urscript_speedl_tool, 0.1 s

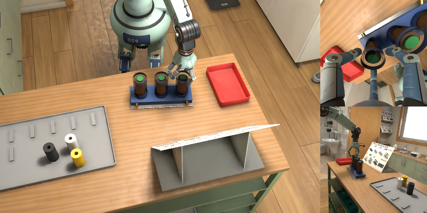R 109 1126 925, 0 100 0, -59 0 81, 64, tips 0 -40 147, 34 20 147, -35 20 147. Base. Camera 1276, 1 83 56, 100 -1 0

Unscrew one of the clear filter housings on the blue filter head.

speedl(in_tool([0.000, 0.000, 0.000, 0.02, 0.04, -0.09]), a=5)
rq_move(177)
set_thumb([0.000, 0.059, 0.000])
set_index([-0.051, -0.031, 0.000])
set_middle([0.050, -0.030, 0.000])
set_base([0.000, 0.000, 0.00])
